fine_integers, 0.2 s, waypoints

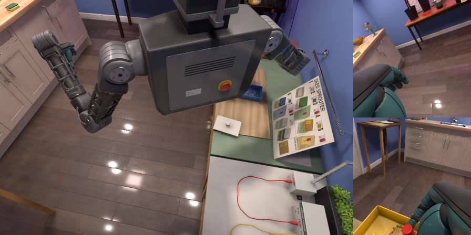R 368 -373 939, -42 14 -90, 39 92 -4, 6, tips 15 31 124, 16 60 126, 6 44 70, -10 41 63. L 438 487 1140, 3 -8 -100, -100 -3 -3, 96, tips 15 24 117, 21 -116 117, 4 -118 119, -13 -118 115. Base. Camera -484 203 1775, 57 -15 -81, -27 -96 -2
36755,-37334,93855,-5476,-26263,-716,615,1486,3060,12389,1569,5987,12590,632,4364,7043,-998,4098,6282,43811,48652,113995,22290,-21575,1206,9600,1542,2359,11725,2081,-11649,11729,359,-11757,11892,-1281,-11767,11510,0,0,0

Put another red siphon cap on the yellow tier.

30358,-34884,90939,-5796,-22430,-1812,0,1523,3238,12462,1642,5710,12460,629,4361,7030,-997,4055,6288,43788,48657,113956,22311,-21572,1091,9600,1546,2379,11715,2085,-11653,11726,365,-11789,11855,-1275,-11784,11503,-23,-19,-2
